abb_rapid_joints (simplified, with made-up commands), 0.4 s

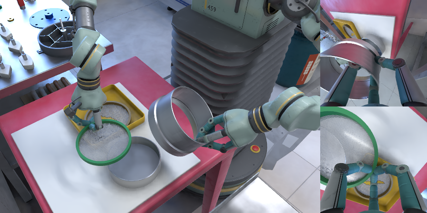R joints 98 13 -115 74 -106 74 -44, 622 -58 788, 20 3 -98, -10 -99 -5, 4, tips 0 -12 131, 5 6 131, -8 5 133. L joints 32 68 -31 123 -110 64 135, 463 234 851, 41 -63 -66, -19 65 -74, 0, tips 0 10 144, 5 -2 145, -5 -1 145. Torso joints 247. Base. Camera 861 498 1457, -48 -50 -72, -72 69 0
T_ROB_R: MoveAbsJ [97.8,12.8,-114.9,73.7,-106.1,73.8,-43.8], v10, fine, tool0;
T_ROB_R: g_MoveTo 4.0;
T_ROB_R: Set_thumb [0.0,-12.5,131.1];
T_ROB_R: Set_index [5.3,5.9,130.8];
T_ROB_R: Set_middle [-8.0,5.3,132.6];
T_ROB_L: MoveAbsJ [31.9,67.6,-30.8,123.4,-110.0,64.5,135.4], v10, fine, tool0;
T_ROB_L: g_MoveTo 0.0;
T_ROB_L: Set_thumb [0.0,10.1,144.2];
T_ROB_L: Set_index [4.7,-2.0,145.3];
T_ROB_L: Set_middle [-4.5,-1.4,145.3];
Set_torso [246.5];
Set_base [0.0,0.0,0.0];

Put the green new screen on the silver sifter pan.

T_ROB_R: MoveAbsJ [97.3,6.0,-114.1,77.1,-108.3,73.6,-36.5], v200, fine, tool0;
T_ROB_R: g_MoveTo 0.5;
T_ROB_R: Set_thumb [0.0,-3.3,126.0];
T_ROB_R: Set_index [4.3,-6.1,126.8];
T_ROB_R: Set_middle [1.0,-4.7,121.6];
T_ROB_L: MoveAbsJ [31.8,67.6,-30.8,123.5,-109.9,64.3,135.5], v10, fine, tool0;
T_ROB_L: g_MoveTo 47.1;
T_ROB_L: Set_thumb [0.0,-18.9,123.2];
T_ROB_L: Set_index [-31.5,18.9,104.3];
T_ROB_L: Set_middle [32.6,18.9,104.0];
Set_base [-0.1,0.0,0.0];
